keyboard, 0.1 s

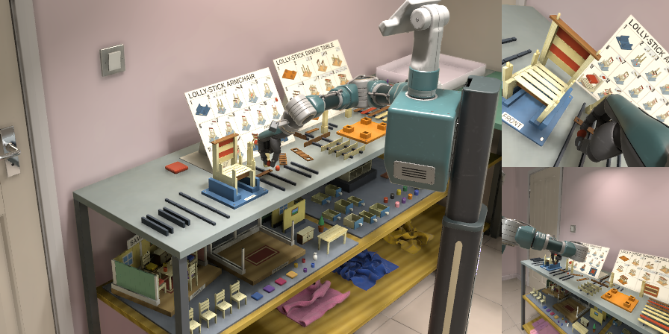R 62 954 2027, 0 100 0, -75 0 66, 3, tips 15 33 124, 16 58 125, 7 44 67, -10 41 60, -21 40 54. Base. Camera 1037, 0 43 90, 100 -1 0

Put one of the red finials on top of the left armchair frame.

> a10 r20 s3 x3
